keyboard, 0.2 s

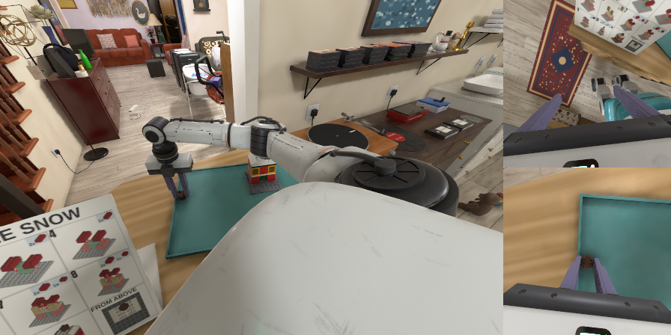R -257 506 452, -1 100 0, 99 1 11, 30. L -301 150 -210, 0 100 0, 50 0 87, 128. Base. Head -60 40. Camera 532, 0 65 76, 100 0 0

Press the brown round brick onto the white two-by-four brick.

R> x10
